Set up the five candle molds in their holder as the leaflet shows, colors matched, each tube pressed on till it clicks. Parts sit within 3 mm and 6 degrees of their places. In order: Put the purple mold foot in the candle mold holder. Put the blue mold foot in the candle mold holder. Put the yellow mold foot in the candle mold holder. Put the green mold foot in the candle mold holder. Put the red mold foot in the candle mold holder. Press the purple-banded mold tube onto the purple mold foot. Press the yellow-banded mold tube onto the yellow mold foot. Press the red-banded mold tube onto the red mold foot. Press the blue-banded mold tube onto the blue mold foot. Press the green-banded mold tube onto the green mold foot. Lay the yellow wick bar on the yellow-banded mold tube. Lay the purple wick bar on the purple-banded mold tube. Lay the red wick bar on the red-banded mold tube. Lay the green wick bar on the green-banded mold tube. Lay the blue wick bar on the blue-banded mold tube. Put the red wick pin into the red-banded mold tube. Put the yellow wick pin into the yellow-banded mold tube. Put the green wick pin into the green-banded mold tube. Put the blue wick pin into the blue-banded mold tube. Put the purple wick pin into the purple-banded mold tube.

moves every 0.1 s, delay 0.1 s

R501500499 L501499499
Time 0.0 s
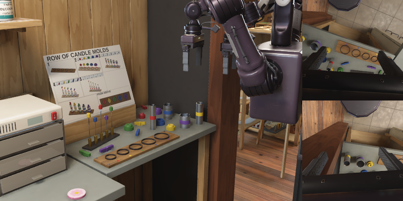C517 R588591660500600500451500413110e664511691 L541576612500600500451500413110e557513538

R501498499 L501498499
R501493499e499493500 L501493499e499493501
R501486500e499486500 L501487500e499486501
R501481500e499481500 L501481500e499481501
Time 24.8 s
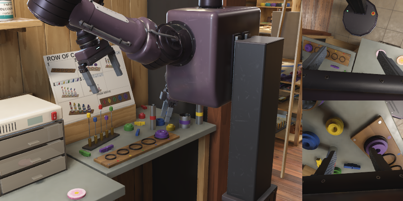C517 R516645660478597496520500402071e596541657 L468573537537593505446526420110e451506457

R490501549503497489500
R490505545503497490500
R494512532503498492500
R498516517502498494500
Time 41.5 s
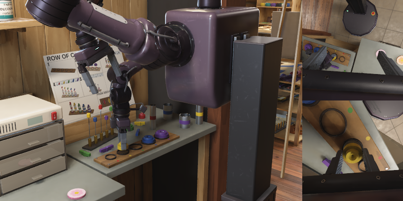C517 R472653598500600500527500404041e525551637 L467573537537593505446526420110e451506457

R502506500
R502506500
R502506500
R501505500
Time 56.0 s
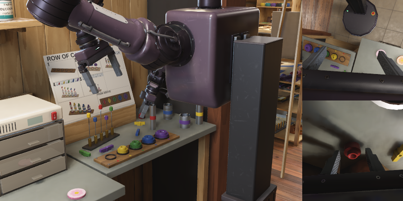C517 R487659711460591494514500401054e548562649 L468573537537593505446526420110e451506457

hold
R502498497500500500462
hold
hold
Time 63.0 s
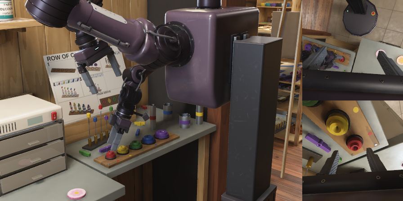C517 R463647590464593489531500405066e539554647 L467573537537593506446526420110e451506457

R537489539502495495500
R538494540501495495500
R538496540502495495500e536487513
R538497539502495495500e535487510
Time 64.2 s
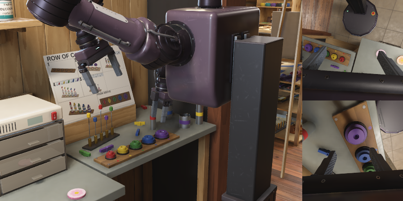C517 R510640643486599492550500413071e585538659 L468573537537593505446526420110e451506457

R536497540503496496500
R537498539503496496500
R537499539503495495500
R535501538504495495500
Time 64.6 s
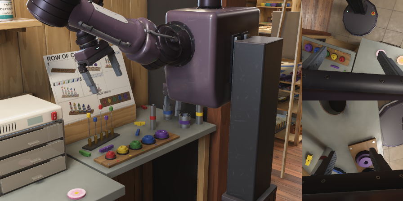C517 R526639661493600495556500417071e597538657 L468573537537593505446526420110e451506457

R531504535504496496500
R524507526503497497500e504499498
R516509516502498498500e499499500
R508506508e497499500
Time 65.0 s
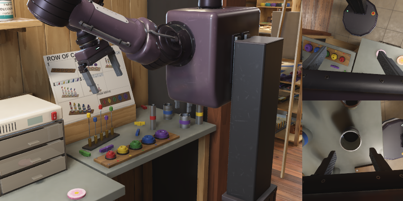C517 R539641676499600499561500421071e602538655 L468573537537593505446526420110e451506457

hold
R500499499
hold
hold
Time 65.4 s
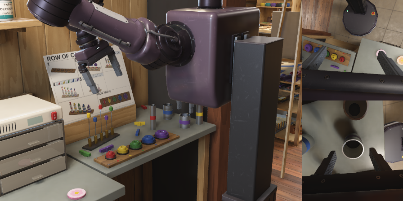C517 R541643678500600500562500421071e602538655 L468573537537593505446526420110e451506457

hold
R500499498
hold
R500499498
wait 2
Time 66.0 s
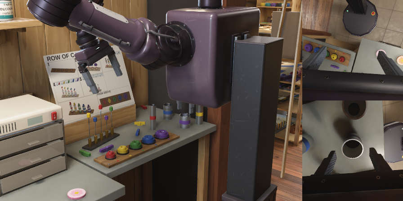C517 R541643678500600500562500421071e602538655 L468573537537593505446526420110e451506457

R500507499
R499514499500499500500
R500517499
R501518499500500499500
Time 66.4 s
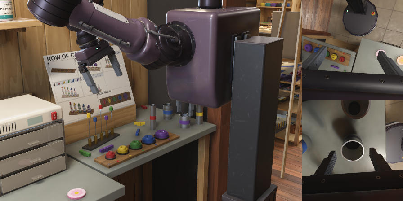C517 R540647678500600500562500422071e600538656 L468573537537593505446526420110e451506457

R500517499
R500513499
R501507498
hold
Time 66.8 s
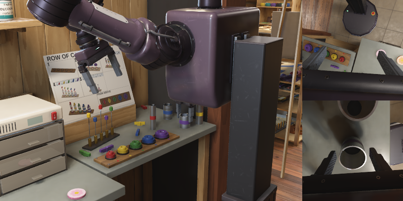C517 R540654678501600500562499422071e597540657 L468573537537593505446526420110e451506457

hold
hold
R500499499500500500460
R500499499500500500460
R501499499500500500460
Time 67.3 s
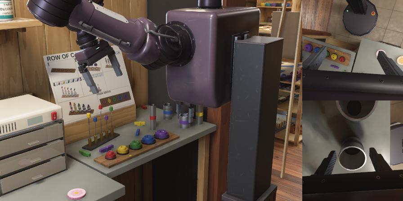C517 R540654678501600500562500422071e597541657 L468573537537593505446526420110e451506457

R501499499
R500499499500500500460
R500499499500500501490
R500499499500500501490
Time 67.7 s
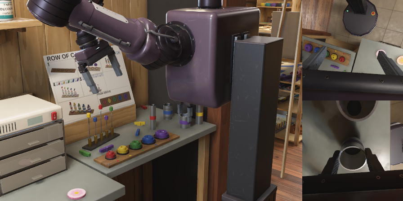C517 R540654678501600500562499422052e597541657 L468573537537593505446526420110e451506457

R501499499500500500490
hold
hold
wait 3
R499484497
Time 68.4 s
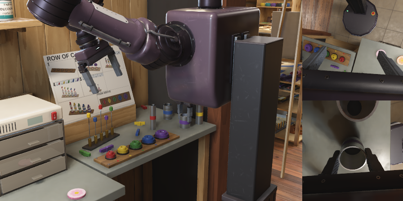C517 R540654678500600500562499422052e597541657 L468573537537593505446526420110e451506457

R496470494
R488465484
R480468471
R474477463
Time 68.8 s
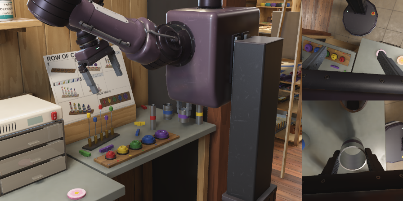C517 R538644675500600500562500422052e600538656 L468573537537593505446526420110e451506457

R470487459
R468495457
R468499457e464499506
R469502459e460499505
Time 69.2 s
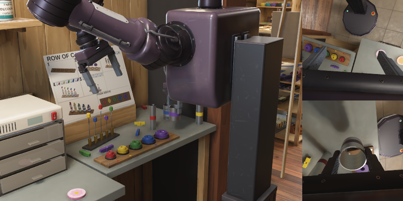C517 R525638657500600500562500422052e592538658 L468573537537593505446526420110e451506457

R472504462
R479508469
R487510480
R494507490
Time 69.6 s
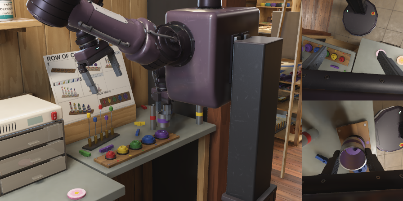C517 R513640641501600500562499422052e577538660 L467573537537593505446526420110e451506457

hold
hold
hold
hold
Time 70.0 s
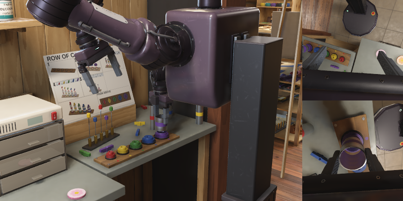C517 R511642639500600500562500422052e574540659 L468573537537593505446526420110e451506457

hold
R501499500
R501499501
hold
hold
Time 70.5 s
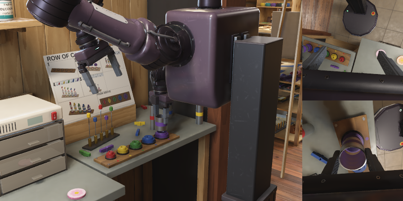C517 R511642639500600500562499422052e574539659 L468573537537593505446526420110e451506457

hold
R501503499
R502506498501500500500
R502508498
R502508499
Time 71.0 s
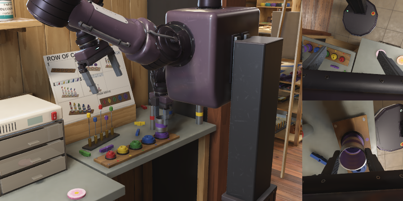C517 R512644639500600500562500422052e574540659 L468573537537593505446526420110e451506457

R501508500
R501507500
R501507499
R501508499
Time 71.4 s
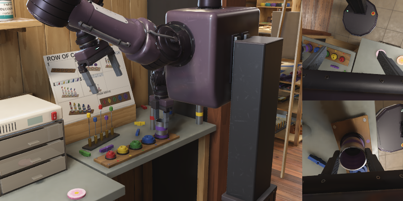C517 R512647639500600500562500422052e573542659 L468573537537593505446526420110e451506457

R501509499
hold
hold
hold
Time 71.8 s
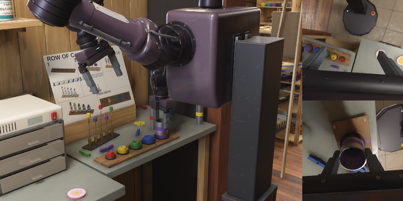C517 R511647639500600501562500422052e572542659 L468573537537593506446526420110e451506457

R502504499500500499512
R502501499
R501500499500500500500
hold
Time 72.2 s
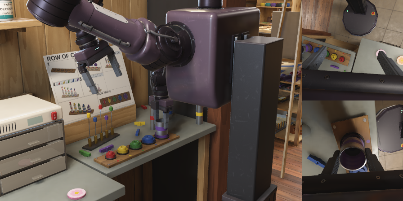C517 R511647639501600500563500422052e572542659 L467573537537593505446526420110e451506457

R502500499
hold
hold
hold
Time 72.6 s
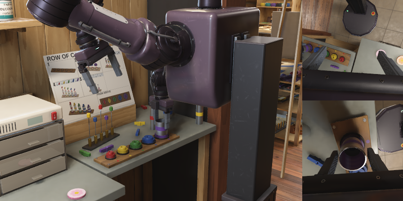C517 R512647639501600500562500422064e573542659 L468573537537593505446526420110e451506457

hold
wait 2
R501483499500499500489
R502467501501498498500e501484501
R509457507504495495500e501476500
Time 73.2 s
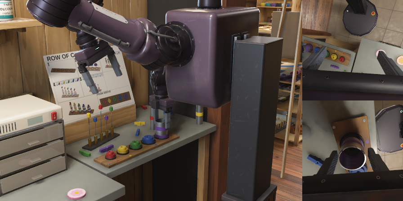C517 R512645639501600500563500422064e573541659 L468573537537593505446526420110e451506457

R516455515507492493500e501469499
R526462525508490491500e507467498
R534472534508489491500e514473497
R540483539509490491500e520484497
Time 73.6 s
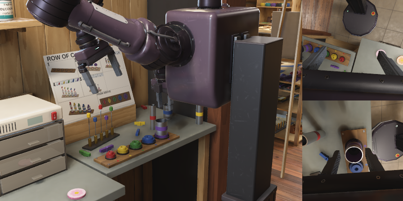C517 R518627646509599510571500430053e576529659 L468573537537593505446526420110e451506457

R541490542509490492500
R541496542509490493500
R541498542510490493500
R541500542511489493500
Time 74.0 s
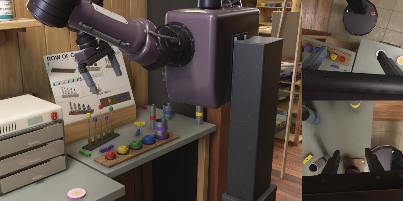C517 R535622664518595524581500441053e588526658 L468573537537593505446526420110e451506457

R540502542511489494500
R538507540511490494500
R535512536510491495500
R525517525509492496500
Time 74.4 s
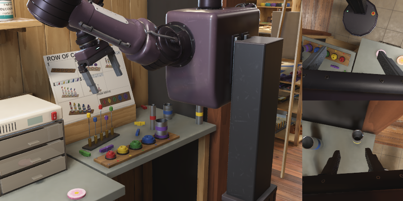C517 R552623682521588542589500455053e603531654 L468573537537593505446526420110e451506457

R514518515507494497500
R505512506
R501503501502499500500
R500499499
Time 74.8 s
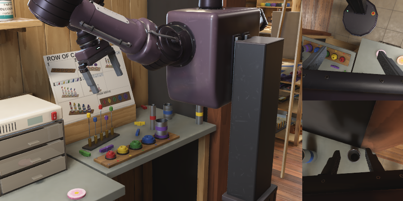C517 R559630690521583551593499463053e609535652 L468573537537593505446526420110e451506457

hold
hold
hold
R502506498e499504501
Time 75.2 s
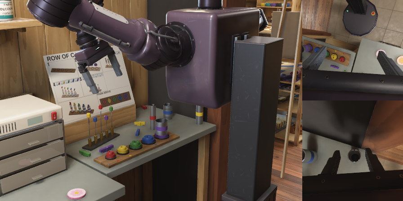C517 R559630690520583552593500463053e609535652 L468573537537593505446526420110e451506457

R503514497e498507502
R503518498e495506503
R501518499e493506504
R500516499e493507503 Le499497501
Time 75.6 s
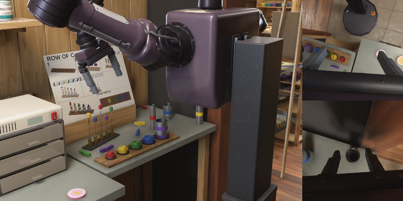C517 R560635690521583552593500463053e609538653 L468573537537593505446526420110e451507457

R500513498e495505503
R501508498e495501502
Re498502500
hold
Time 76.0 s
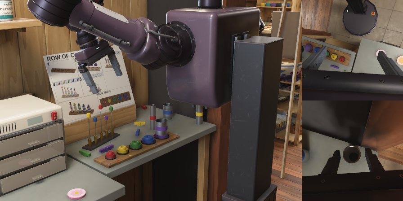C517 R560641690521583552593500463053e607540653 L468573537537593505446526420110e451506457

hold
R501499499500500500460
R501499499500500500460
R501499499500500500460
hold
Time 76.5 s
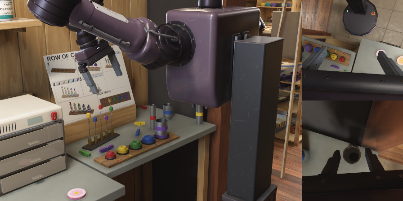C517 R560641690521583552593500463053e607540653 L468573537537593505446526420110e451506457

hold
R500499498500500500460
R500499498500500500490
R500499499500500500490
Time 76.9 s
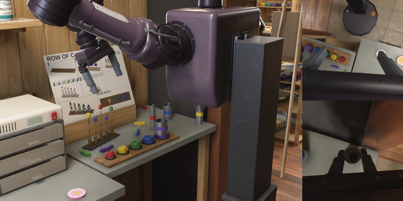C517 R560641690521583552593500463034e607540653 L468573537537593505446526420110e451506457

R501499499501500500490
hold
R501499499500500500500
hold
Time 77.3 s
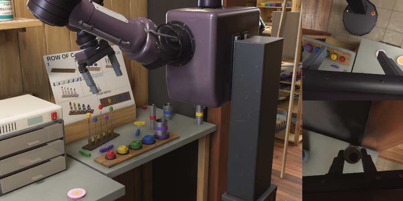C517 R560641690521583552593500463034e607540653 L468573537537593505446526420110e451506457

hold
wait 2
R499483498500497500500
R497466497500493500500
R491455492500489500500
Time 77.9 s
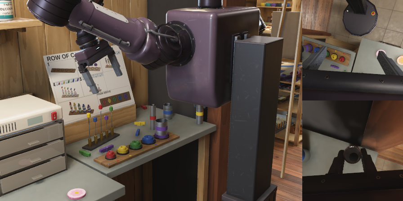C517 R560639690520583552594500465034e609540652 L468573537537593505446526420110e451506457

R486454486500487500500
R485466484501490500500
R486480485501493499500
R485487486500494499500
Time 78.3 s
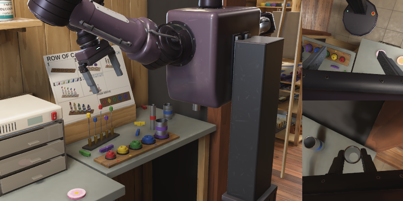C517 R555621685510583555598500481034e617539648 L468573537537593505446526420110e451506457

R484489486499494500500e488491507 Le500499502
R484489484500494500500e486484507 Le500500501
R476487475501491500500e475476511
R467490464500488500500e461473515
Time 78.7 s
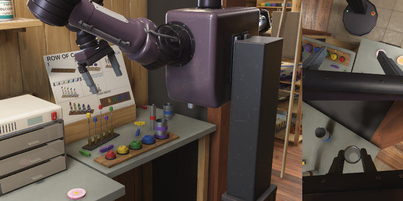C517 R547616679506583556600500490034e612535651 L468573537537593505446526420110e451506457

R461494459500486500500e448471515
R459498458500486500500e441473512
R460500458500486500500e439480508
R460500458499485500500e436479500
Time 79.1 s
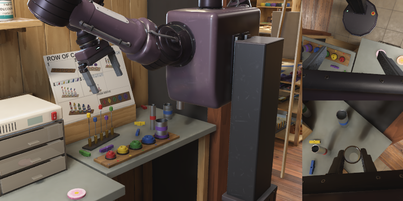C517 R532613663495582556600500510034e591523657 L468573537537593505446526420110e451506457

R460499458499485500500e435477493
R460499458500485500500e435478486
R460499458500486500500e439482481
R461499458500486500500e447486479
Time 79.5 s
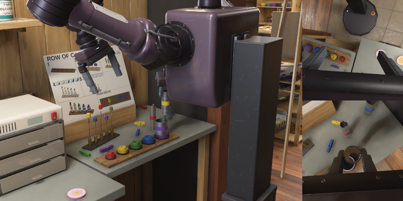C517 R514614645483583553595499532034e562513654 L468573537537593505446526420110e451506457

R461499458499485500500e452487473
R461500458499485501500e457490472
R461500459500486501500e462498475
R462502459500486500500e466504477
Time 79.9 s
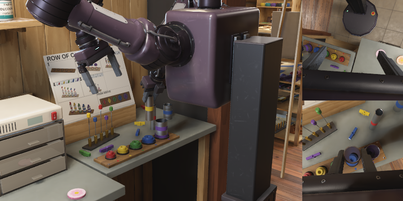C517 R496614626472583548586499552034e540508642 L467573537537593505446526420110e451506457

R462505459500485500500e469508478
R463510460500485501500e472511479
R467519465499486501500e475519483
R473526471499487500500e479528489
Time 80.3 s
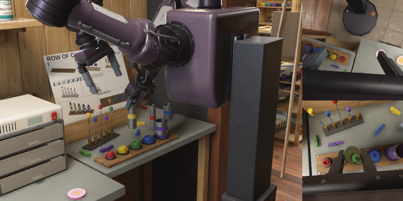C517 R479616608462583541572499569034e525511631 L467573537537593505446526420110e451506457

R485528482500490500500
R495525493500492501500
R500514499
hold
